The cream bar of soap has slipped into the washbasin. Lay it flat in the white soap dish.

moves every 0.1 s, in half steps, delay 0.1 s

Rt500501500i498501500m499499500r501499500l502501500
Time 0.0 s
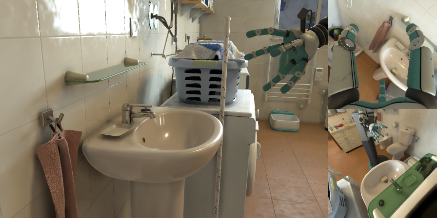C515 R570523450412545484504541591158t500410647i585472647m553573647r447573647l415472647e662424397

Rt500503500i495502501m497495501r503495501l505502501
Rt500506501i489504503m493491503r505493502l516505505
Rt500507501i488504503m493490503r505493502l516505504
Rt500508502i489503503m493491503r505493502l516505504
Rt500508501i491503501m495493501r504494501l517505502
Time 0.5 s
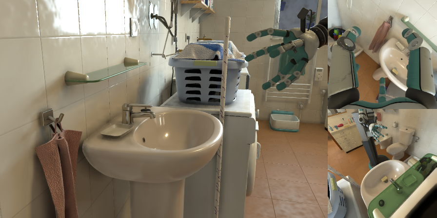C515 R570523450412545484504541591146t500417648i574476649m546564649r452566649l429477651e662424397

Rt500507501i493502500m496494500r504495500l517505501
Rt500507500i495502500m497496500r503496500l517505501
Rt500507500i495502500m497495500r503496500l516506500
Rt500507499i495502499m497495499r503495499l516506498
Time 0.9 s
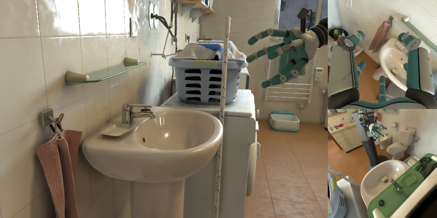C515 R570523450412545484504541591129t500426649i566479650m541557650r457559649l448483652e662424397

Rt500508499i495501499m497496499r503496499l516506497
Rt500509499i495501499m497496499r503496499l516505497
Rt500508499i495501499m497496499r504495499l516505496
Ri495502499m497496499r504495499l515505495
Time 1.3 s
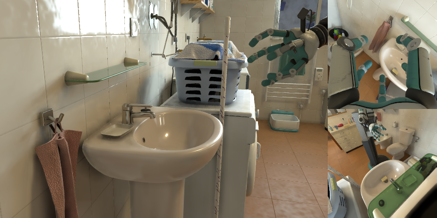C515 R570523450412545484504541591113t500437648i560480649m538551649r460554648l467489650e662424397

R494506509501500497500t500503499i495502499m497496499r504495499l515505494
R484518526503500493500i495502498m497496498l514505493
R472530544504498488500m497496498l514504492
R460540559508498483500l513504492
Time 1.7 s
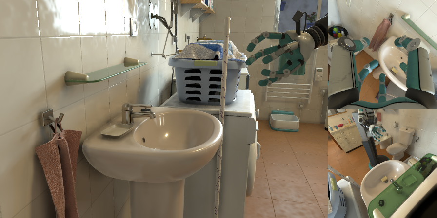C515 R568526454414548484505540592102t500441647i554483647m534546647r465549647l484495643e660425401

R451546570513498479500l513504491
R447550575517498479500l512504490
R445554576520498477500l512504490
R445556576523496477500l511504489
